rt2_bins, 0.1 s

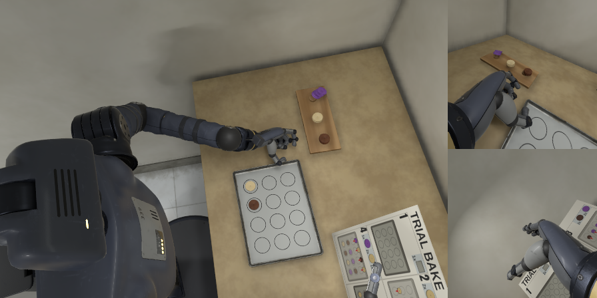R 556 -246 370, 81 56 17, 55 -83 11, 96, tips 15 -12 123, 21 106 124, 4 106 125, -13 107 122, -28 104 102. L 510 182 50, 43 -58 -69, -78 -63 4, 30, tips 16 -16 107, 16 -78 108, 6 -43 74, -9 -40 66, -21 -39 59. Camera 320 -185 1091, -1 40 -92, 95 -27 -12

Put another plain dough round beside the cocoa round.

0 128 128 128 128 128 128 0 128 128 128 128 128 128 128 128 128 128 128 128 128 128 128 143 140 129 131 126 126 175 128 128 128 128 128 128 128 128 128 128 128 128 128 128 128
